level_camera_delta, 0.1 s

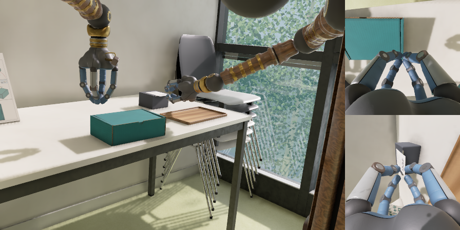R 8 292 1617, -69 32 65, -32 67 -67, 23, tips 0 -22 178, 21 0 177, 0 21 178, -21 0 177. L -248 240 1124, 0 100 0, -6 0 -100, 8, tips 0 14 179, 14 0 179, 0 -14 179, -14 0 179. Base. Camera 1128, 2 24 97, 100 -6 0

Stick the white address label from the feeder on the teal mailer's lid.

R489515512505500505492t500504498i494500497m500493497r506500497 L500500500500500500499t500499500i500500500m500499499r500500500 B500500500
